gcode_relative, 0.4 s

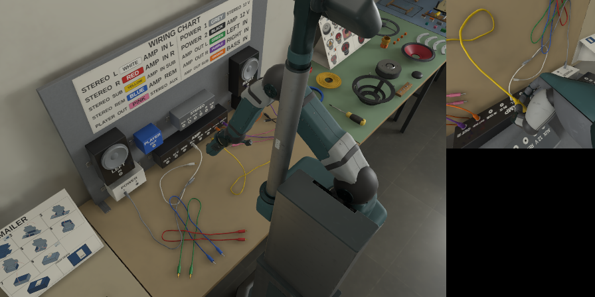R 72 584 174, 54 69 -49, -75 13 -64, 0, tips 18 35 106, 19 55 108, 7 45 63. Base. Camera -596 -162 1326, 44 46 -77, 72 -70 0

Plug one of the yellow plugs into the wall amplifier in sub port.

G91 G1 X54.4 Y33.0 Z-74.2 A-12.9 B-1.8 C-2.7 S0.6
